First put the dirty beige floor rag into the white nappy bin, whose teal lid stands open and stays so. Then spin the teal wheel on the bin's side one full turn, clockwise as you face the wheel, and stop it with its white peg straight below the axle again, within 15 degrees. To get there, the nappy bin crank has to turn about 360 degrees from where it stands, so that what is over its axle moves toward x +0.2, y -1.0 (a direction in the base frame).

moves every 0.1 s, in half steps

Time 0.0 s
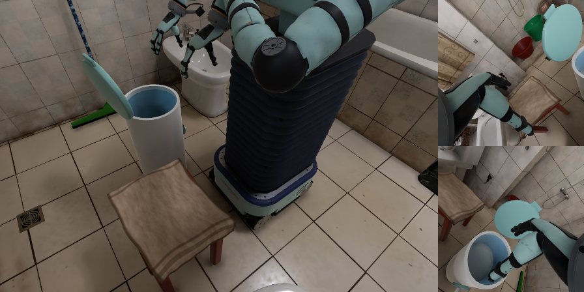C548 R459606462500600500419500441081t513490603i518589604m503590605e511566540 L490590402500600500581500559080t513510603i518411604m503410605e527554344

R500500497 L500500497
R496508482500496500500t500506501i500494501m500494500 L505506489
R493518458500492500500t500511501i500489501m500488500 L521514478
R498522434500486500500t500511501i500488501m500488500 L532522469
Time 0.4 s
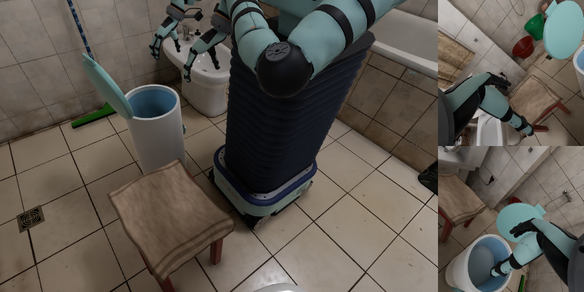C548 R457609456500600500422500438072t513497605i518581606m503582605e508569537 L492592399500600500581500559080t513510603i518411604m503410605e528555341

R505522415500482500500t500512500i500489500m500488500 L538530461
R508522404500478500500t500505500i500498500m500499500 L543534455
R507524399500476500500t501519500i500489500m500494500 L548536451
R505528395500476500500t500503500i500497500 L548536448
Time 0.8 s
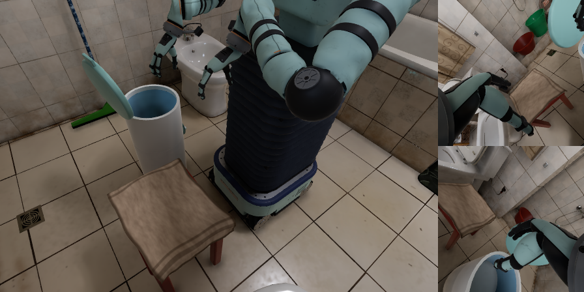C548 R459615435500600500433500426050t513510605i518571606m503574605e498580523 L502599390500600500581500558080t513510603i518411604m503410605e541561333

R502530395500476500500t500511500i500493500 L549538446
R502530395498476499500t500495500i500502500 L549538446
R504530396498478499500 L550538448
R502530398498478499500 L550538448
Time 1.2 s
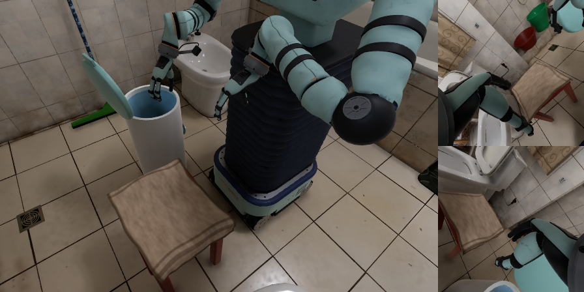C548 R460622412500600501447501415049t513509605i518571606m503571605e489587505 L514608378500600500581500558080t513510603i518411604m503410605e560566324

R501530397498476499500 L549538449
R501532397498476499500 L549540449
R501532397500476500500 L550540448
R502530398499476502500 L550538448
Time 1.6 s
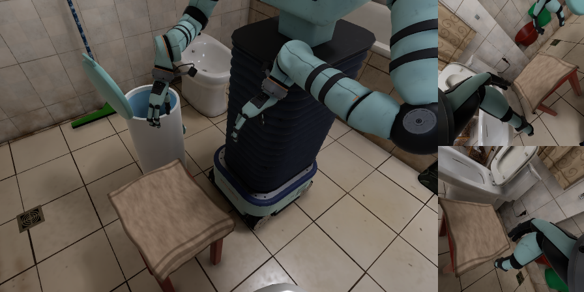C548 R460629389500600501464501407051t513508605i518571606m503571605e481588485 L525616367500600500581500558080t513510603i518411604m503410605e582565319

R501530400497476500500 L549538449
R500532398498476499500 L548536451
R500532398498478499500 L547534452
R502530402498480499500 L543534455
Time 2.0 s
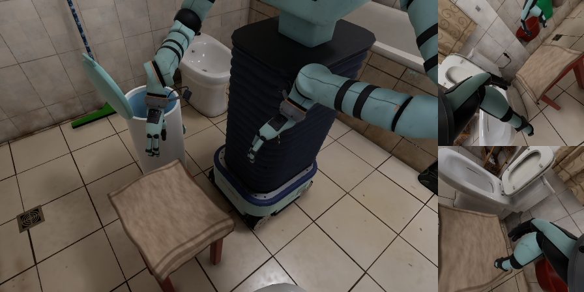C548 R460636367500600501481501402051t513508605i518571606m503571605e476585464 L536624356500600500581500559080t513510603i518411604m503410605e599558316

R500526411498480499500 L538530461
R500522426497484500500 L531524468
R499518440497488500500 L523518475
R500512463498492499500 L515510483
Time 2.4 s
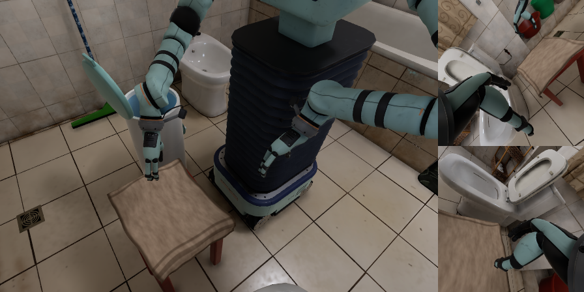C548 R461640352500600501492501400051t513508605i518571606m503571605e476577444 L542629350500600500581500559080t513510603i518411604m503410605e607552315

R498504486 L506504492
R497502498
hold
hold
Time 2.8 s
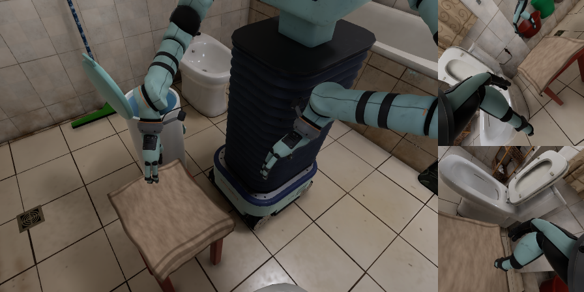C548 R461640351500600500493500400051t513508605i518571606m503571605e476576442 L543629349500600500581500559080t513510603i518411604m503410605e607551315

hold
hold
L494498501
R496502499
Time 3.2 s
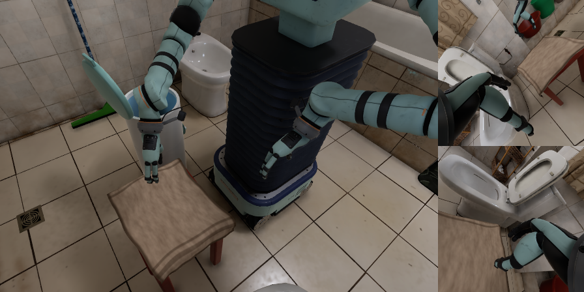C548 R461640351500600500493500400051t513508605i518571606m503571605e476576442 L542629349500600500581500559080t513510603i518411604m503410605e607551315

hold
R497500500
hold
R497502500 L498502499
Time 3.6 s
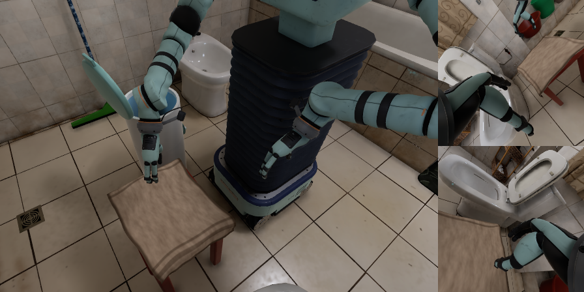C548 R460640351500600500493500400051t513508605i518571606m503571605e476576442 L542629349500600500581500559080t513510603i518411604m503410605e607551315

R500510500e502512501 L498508499e500508500
R500522500e500530503 L499520502501500498500e500522497
R500536500501500498500e495550506 L499532502e499536494
R498546499e494562508 L498542499e497546493
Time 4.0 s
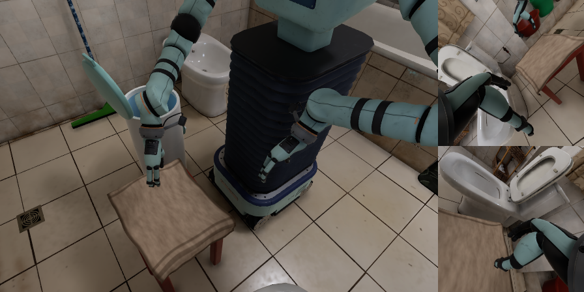C548 R461647351501600501493501400051t513508605i518571606m503571605e476582442 L542635349501600501581499559080t513510603i518411604m503410605e607556315

R497554500e495566506 L498550499e496552495
R500554500e495564506 L499550502e496552495
R500546500e493562507 L499544502501500498500e497548493
R497542500e491562509 L498540499e497546493
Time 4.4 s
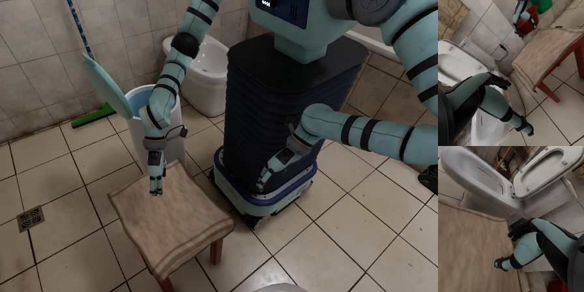C548 R461658352501600501493501400051t513508605i518571606m503571605e475596443 L542646349501600501581498559080t513510603i518411604m503410605e606567313

R497542500501500498500e493562507 L498540499e497548493
R500540500e490564507 L500538500e496546492
R498540499e490566507 L500538500e496548492
R498542499e493566507 L497540500e496550492
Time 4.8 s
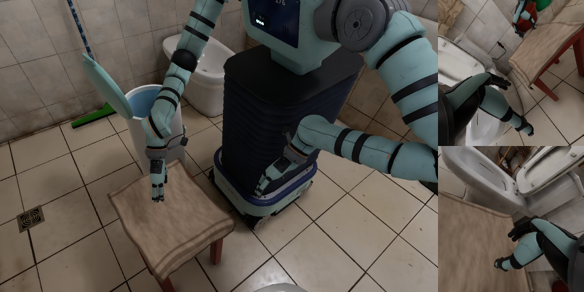C548 R461667352501600501493502400051t513508605i518571606m503571605e473610445 L543655349501600501581498559080t513510603i518411604m503410605e605578311

R498542499e493566507 L497542500e496550492
R498542499e491566506 L500546500e496552492
R497540500e491568506 L503552502502500497500e495554494
R497538500e493566507 L505560506505500494500e493558493
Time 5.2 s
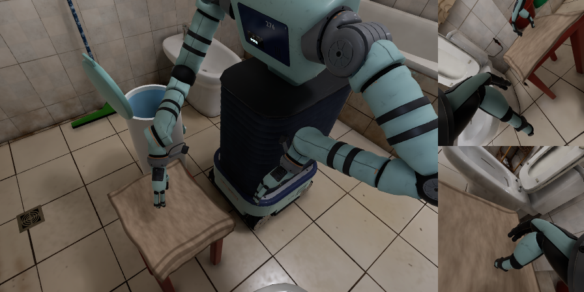C548 R461677352501600501493502400051t513508605i518571606m503571605e471625446 L543666350503600503581496558080t513510603i518411604m503410605e604589309

R500538500e492566504 L507562507505500494500e490558493
R498538499e493566503 L510566507506500492500e490560493
R497536498499500502500e493566503 L510566507506500492500e490560493
R497528498e493566503 L508556506505500494500e491556491
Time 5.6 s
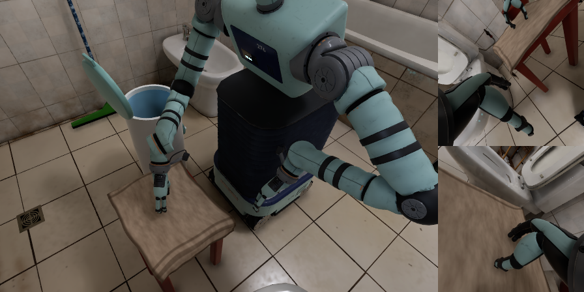C548 R461684351501600501493501400051t513508605i518571606m503571605e469639447 L546680352509599507581489558080t513510603i518411604m503410605e602602308

R497516500e493556500 L506538505504500495500e494544491
R496504499499500502500e496530499 L502518504
R498496499
hold
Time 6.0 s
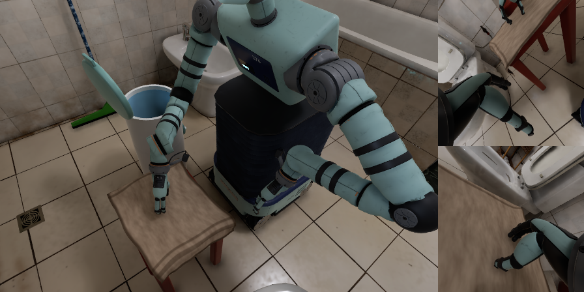C548 R460684351499600500493500400051t513508605i518571606m503571605e468647447 L546684352510599508580487558080t513510603i518411604m503410605e601608307

hold
L500502500
hold
R500506500
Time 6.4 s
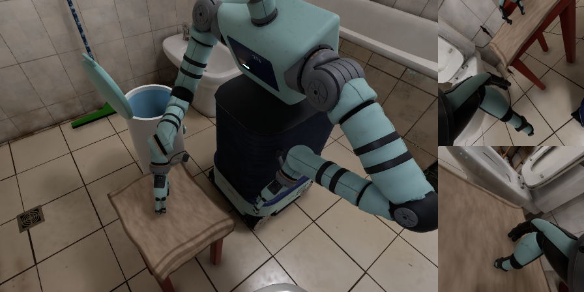C548 R460685351500600500493500400051t513508605i518571606m503571605e469647447 L546684352510599508580487558080t513510603i518411604m503410605e601608307

R498510499
R498512499
R500512500
R499512502
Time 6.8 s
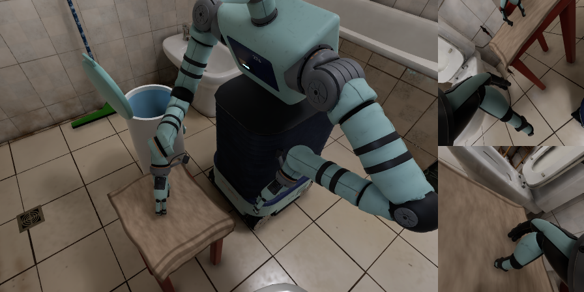C548 R460687351500600500493500400051t513508605i518571606m503571605e469647447 L546684352510599508580487558080t513510603i518411604m503410605e601608307

R499512502
R500512500t500501500m500499500
R499514502t500505500i500497500m500498500
R499500502t500510499i500494499m500496499
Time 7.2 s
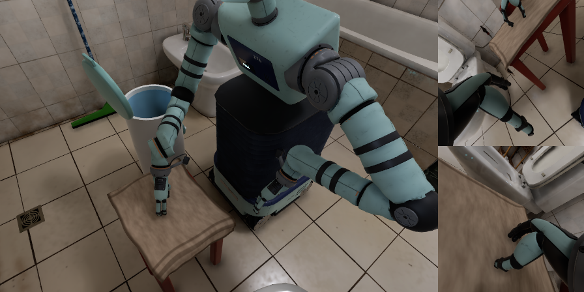C548 R460688351499600500493500400050t513508605i518571606m503570605e469647447 L546684352510599508580487558080t513510603i518411604m503410605e601608307

Rt500512499 L498500499
Rt501511498i500493499m500495499
Rt501509499i500493500m500494500
Rt500508499i500493500m500494500
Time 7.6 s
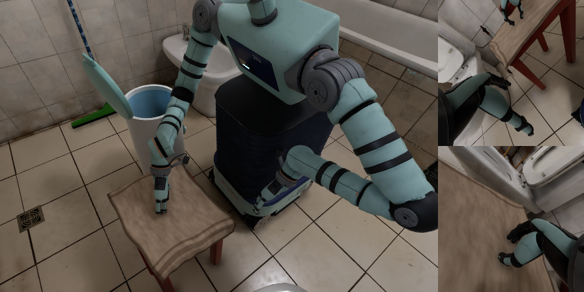C548 R460688351500600500493500400030t513521603i518563605m503564604e469647447 L546684352510599508580487558080t513510603i518411604m503410605e601608307

Rt500506499i500494499m500494500
Ri500495499m500495500
R499502502500498500500t501514496i500488497m500492499
R499504502500496500500t503525490i499481495m500489497
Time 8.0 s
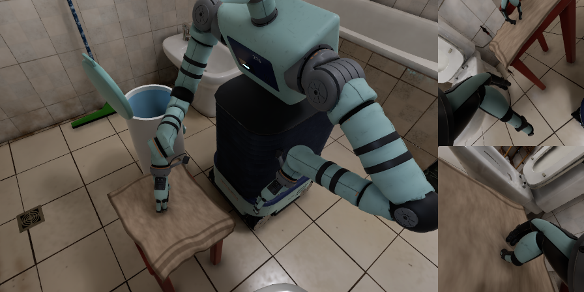C548 R460688351499600500494500400012t514530601i518553603m503556604e469647447 L546684352510599508580487558080t513510603i518411604m503410605e601608307

R498504499500496500500t503529486i499479492m500487496
Rt503522488i499484493m500489496
Rt503519490i500483493m501491498
Ri501485494m501493499
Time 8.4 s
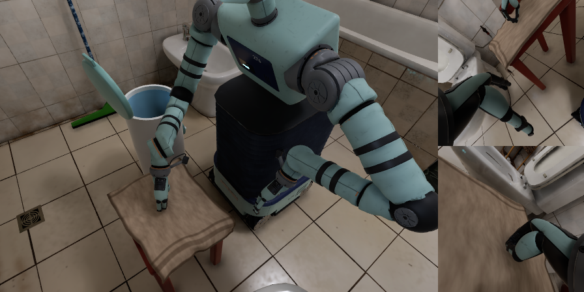C548 R460688351499600500495500400000t513544597i514547602m504545601e468647447 L546684352510599508580487558080t513510603i518411604m503410605e601608307

Rt503515491i502484493m500494499
Rt499487507i504506503m500504504
Rt499490507i503502502m500501503
Ri501501502m500500503
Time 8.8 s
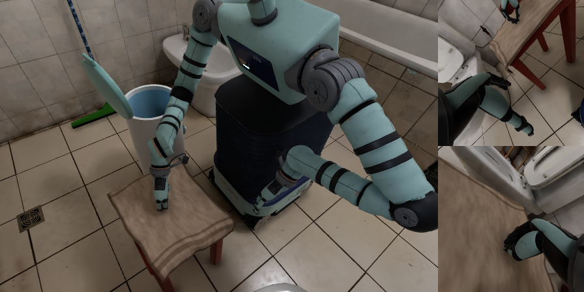C548 R460688351499600500495500400000t513536603i518549604m504546604e468647447 L546684352510599508580487558080t513510603i518411604m503410605e601608307

Rt500498503i500498501m500497501
R500500500t500502501i500497501m500497501
Rt500503501i500496501m500496501
Rt500504500i500495500m500495500
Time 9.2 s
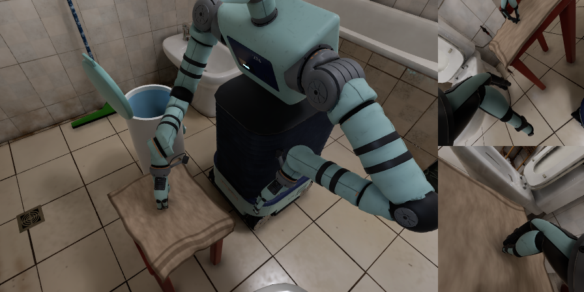C548 R460688351499600500495500400000t512536605i518546606m504542606e468647447 L546684352510599508580487558080t513510603i518411604m503410605e601608307

Rt500505500i500493499m500495500
R497504500i500493498
Rt502518493i498487495m501493496
R499502502t502522491i498486494
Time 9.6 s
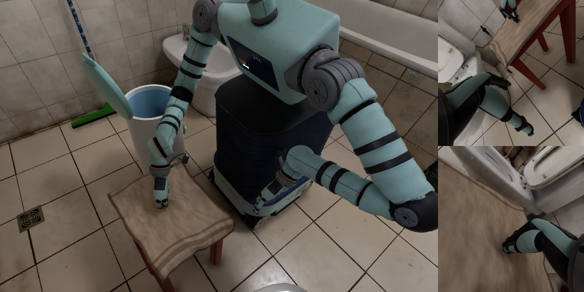C548 R460688351499600500495500400000t512538605i517543606m504538605e468646447 L546684352510599508580487558080t513510603i518411604m503410605e601608307

R499498502t501503499i500502500m499509501
R500492500t501476502i502526502m500533503
R498490499t501464501i502532500m500538501
R498490499m500530499
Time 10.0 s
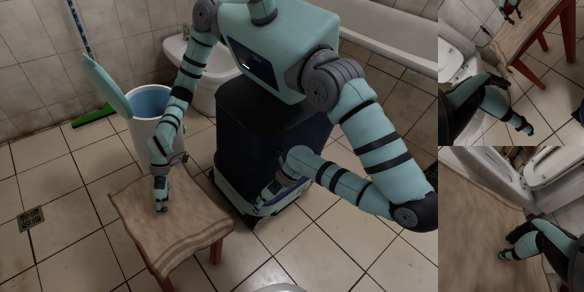C548 R460686351499600500495500400040t513516607i518568608m504569607e468646447 L546684352510599508580487558080t513510603i518411604m503410605e601608307

R497490500t500475497i500519497m499517497
R499492502m499509498
R500496500
R500498500m500502500
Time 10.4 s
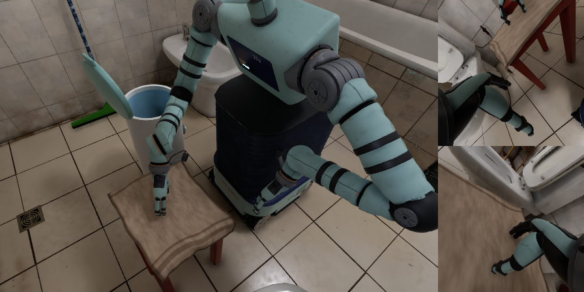C548 R460684351499600500495500400069t513499604i518580605m503581605e468646447 L546684352510599508580487558080t513510603i518411604m503410605e601608307

R500496500
Rt500499500
hold
hold
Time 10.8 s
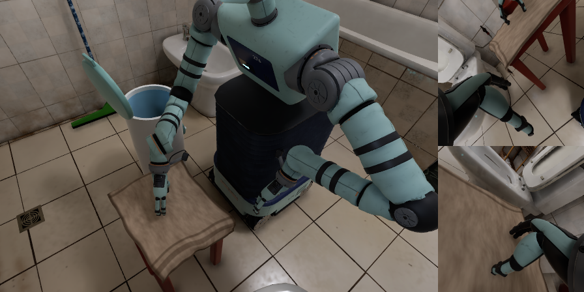C548 R460684351499600500495500400071t513498604i518581605m503581605e468646446 L546684352510599508580487558080t513510603i518411604m503410605e601608307

R498502499
hold
R500504500
R499506502
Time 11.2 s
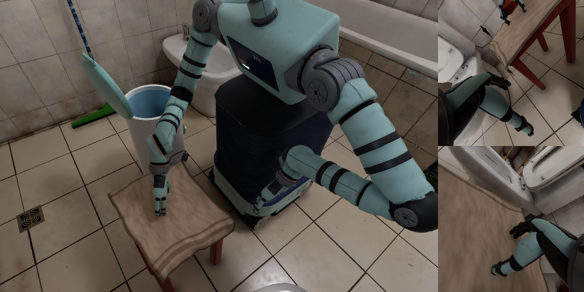C548 R460685351499600500495500400071t513498604i518581605m503581605e468646446 L546684352510599508580487558080t513510603i518411604m503410605e601608307

R499506502
R498506499
R498508499
R500510500
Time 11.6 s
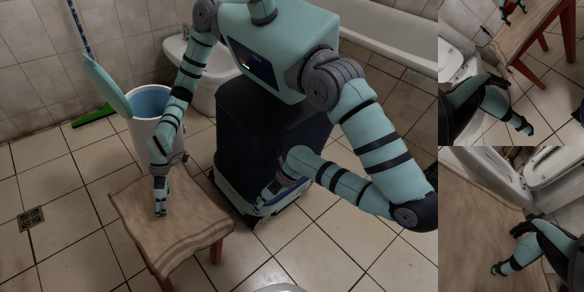C548 R460686351499600500495500400071t513498604i518581605m503581605e468646446 L546684352510599508580487558080t513510603i518411604m503410605e601608307

R499510502
R499510502
R500510500
R498508499
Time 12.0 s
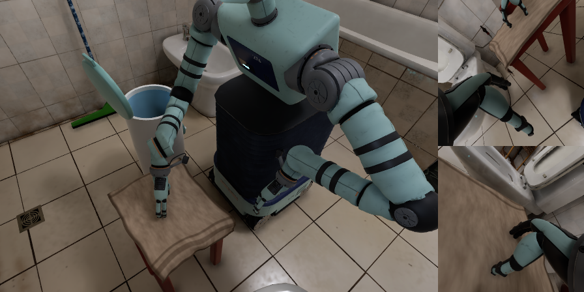C548 R460688351499600500495500400071t513497604i518581605m503581605e468647447 L546684352510599508580487558080t513510603i518411604m503410605e601608307

hold
hold
R499506502500498500500t500506500i500495500m500496500
R499506502500494500500t500507500i500493500m500495500
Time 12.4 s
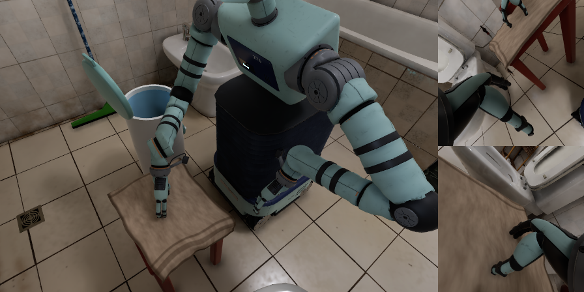C548 R460688351499600499497499400068t513499604i518579605m503580605e468646447 L546684352510599508580487558080t513510603i518411604m503410605e601608307

Rm500495500
Rt500507500i500493500m500495500
Rt500507500i500493500m500495500
Rt500507501m500495501
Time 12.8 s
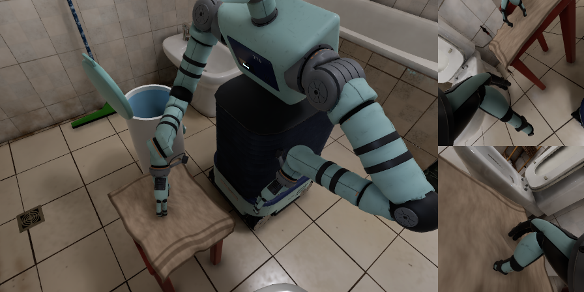C548 R460688351499600499498499400056t513504604i518572605m503574605e467646447 L546684352510599508580487558080t513510603i518411604m503410605e601608307

Rt500507501i500493501m500495501
Rt500506500m500495500
Rt500505500i500494500m500495500
Rm500495500
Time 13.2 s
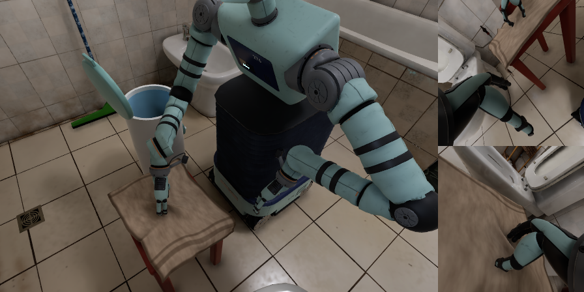C548 R460688351499600499498499400047t512509604i518567605m503568605e467646447 L546684352510599508580487558080t513510603i518411604m503410605e601608307

Rt500505500i500495500m500495500
Ri500495500m500495500
Ri500495500m500495500
Rt501505500i500495500m500495500
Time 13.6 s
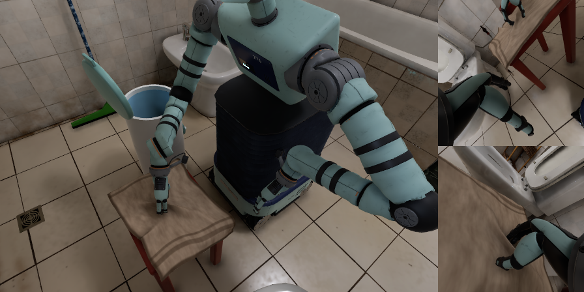C548 R460688351499600499498499400040t512511604i518563605m503563605e467646447 L546684352510599508580487558080t513510603i518411604m503410605e601608307

Ri500495500m500495500
Rt501505500i500495500m500496500
Rt500505500i500495500m500495500
Rt500505500i500494500m500496500
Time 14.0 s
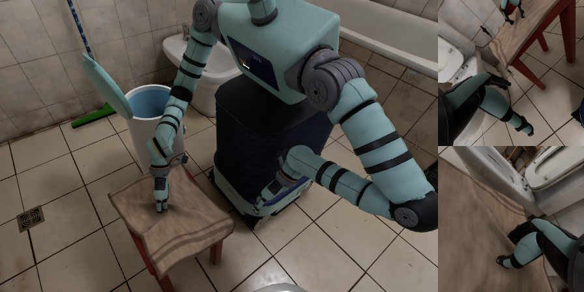C548 R460688351499600500498500400032t512514604i518558606m503558605e467646447 L546684352510599508580487558080t513510603i518411604m503410605e601608307

Rt500505500i500494500m500496500
Rt500505500i500494500m500496500
Rt501505500i500494500m500496500
Rt501506500i500494500m500496501
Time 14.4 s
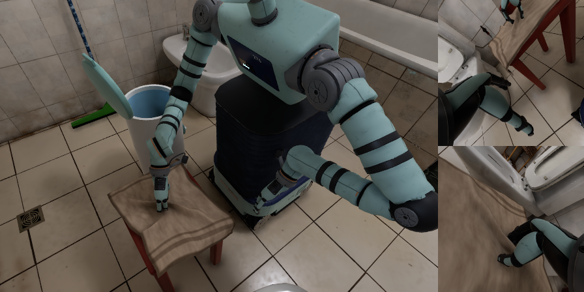C548 R460688351499600500498500400023t512518605i518553606m503553605e467646447 L546684352510599508580487558080t513510603i518411604m503410605e601608307

Rt501506500i500493500m500496501
Rt500506500i500493499m500495500
Rt500507500i500492500m500494500
Rt500507500i500493499m500494500
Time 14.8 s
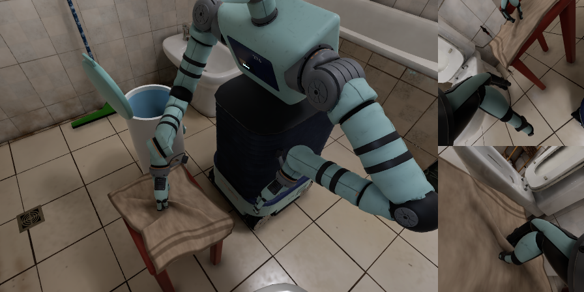C548 R460688351499600500498500400012t512523605i518546606m503547605e467646447 L546684352510599508580487558080t513510603i518411604m503410605e601608307

R497508500t500507500i499493499m500495500
Rt501508499i499493498m500494500
R499508502t501504499m500494500
Rm500494499
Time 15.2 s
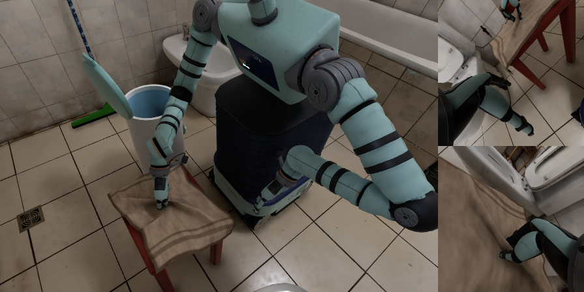C548 R460688351499600500498500400006t512524605i518542605m503542606e467646447 L546684352510599508580487558080t513510603i518411604m503410605e601608307

Rt502516495i499491496m501496497
Rt504531488i498482491m501492494
Rt506542478i496475485m502488492
Rt506541477i496474484
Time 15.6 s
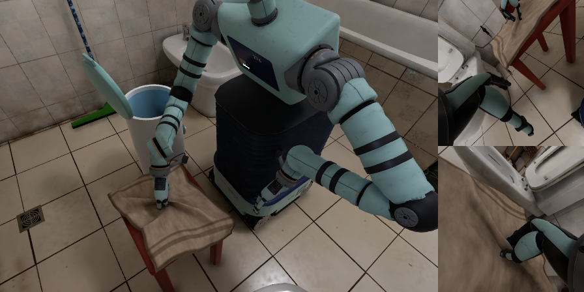C548 R460688351499600500498500400002t512527605i518541605m502542605e467646447 L546684352510599508580487558080t513510603i518411604m503410605e601608307

R499504502
R499482509501498498500t506540477
R499456514501496498500t506540477m503486492
R500434520500496500500
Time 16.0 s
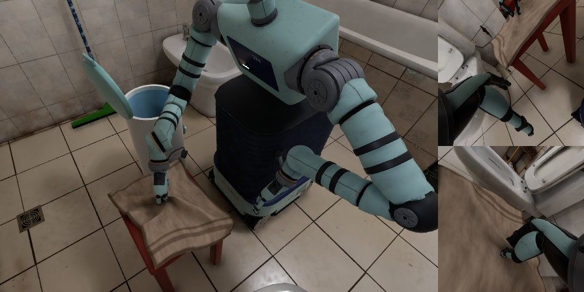C548 R460681353499600500500500400002t512527605i518541605m502543606e466646448 L546684352510599508580487558080t513510603i518411604m503410605e601608307

R502422524500494500500t506541477i496473483
R503412527500492500500
R503404527501492498500
R504400528501492498500m503485491
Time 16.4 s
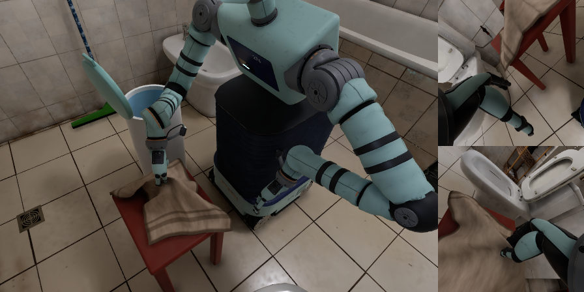C548 R462661359499600500506500400002t512528605i518542605m502543606e462644450 L546684352510599508580487558080t513510603i518411604m503410605e601608307

R503398530501492498500
R503398530501492498500
R503398530501492498500
R503400530501492498500
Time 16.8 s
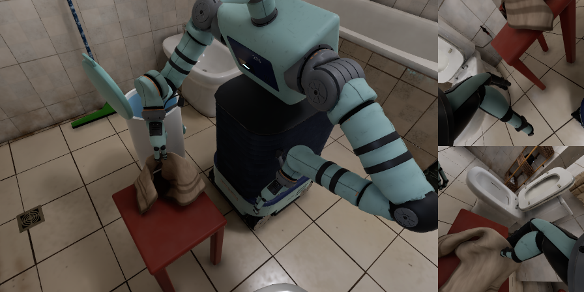C548 R463639366499600499511499401002t512528605i518542605m502543606e453639448 L546684352510599508580487558080t513510603i518411604m503410605e601608307

R503400530501492498500
R500400534503492500500e433434486
R497402542503492500500
R492410551501490498500
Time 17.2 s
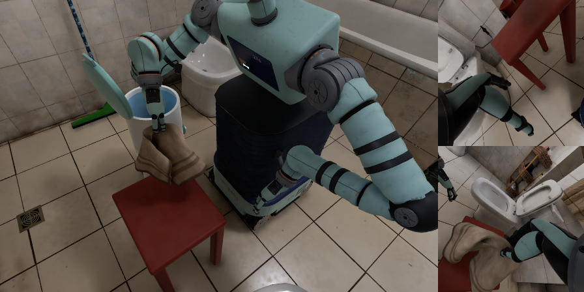C548 R463617374499600499517500402002t513528605i518541605m502543606e439625446 L546684352510599508580487558080t513510603i518411604m503410605e601608307

R487418562502490497500
R482430573502490497500e449434550
R475440583501490498500e463450567
R470456589501492498500e476462584
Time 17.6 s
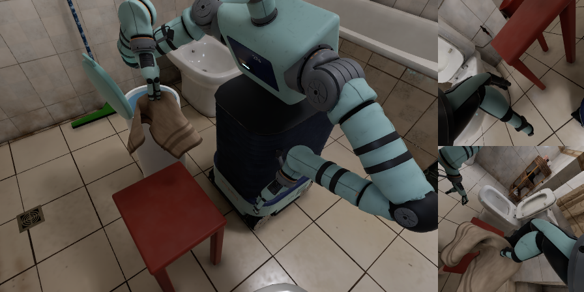C548 R459603391499600499524499403002t513528605i518542605m502542606e428611457 L546684352510599508580487558080t513510603i518411604m503410605e601608307

R466470594503492500500e490474596
R462482596503492500500e504488604
R461492598503492500500e517498606
R460498599504492498500e528504604
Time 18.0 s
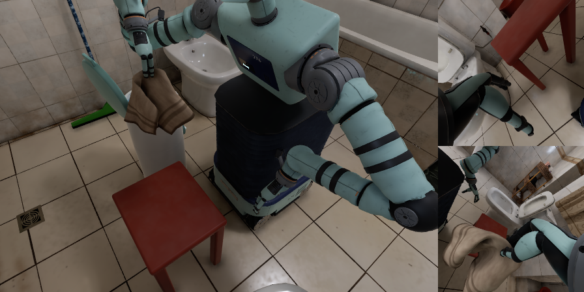C548 R451600412499600499530499405002t513528605i518541605m502542606e429609479 L546684352510599508580487558080t513510603i518411604m503410605e601608307

R460500599504492498500e537506599
R458500598503494500500
R460500597503494500500e548488601
R461500595503492500500e552472605
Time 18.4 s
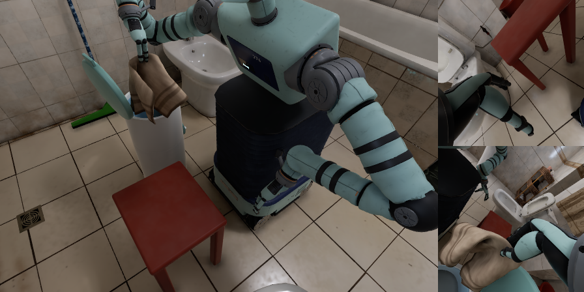C548 R443600434500600499534499406002t513528605i518541605m502542606e439610501 L546684352510599508580487558080t513510603i518411604m503410605e601608307

R461500595503492500500e557464598
R464498587503494500500e555464582
R468498578504496501500e547466564
R472500566504496501500e544456559
